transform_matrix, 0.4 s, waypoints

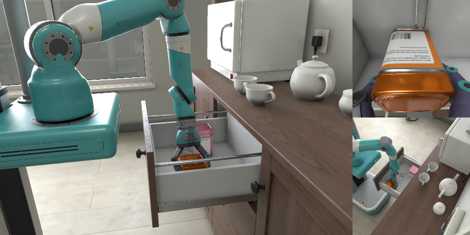R 371 58 82, 3 -37 -93, 100 9 0, 69, tips 0 -41 123, 10 43 124, -10 42 124. Camera 233 -644 514, 13 93 -34, 99 -15 -3
matrix: -0.078 0.996 0.034 0.371 0.924 0.085 -0.374 0.058 -0.375 0.002 -0.927 0.082; gripper: 0.069; thumb: 0.000 -0.041 0.123; index: 0.010 0.043 0.124; middle: -0.010 0.042 0.124

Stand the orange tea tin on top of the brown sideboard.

matrix: -0.345 0.928 0.140 0.386 0.860 0.372 -0.348 0.072 -0.375 0.000 -0.927 0.232; gripper: 0.055; thumb: 0.000 -0.028 0.122; index: 0.010 0.033 0.124; middle: -0.010 0.034 0.124
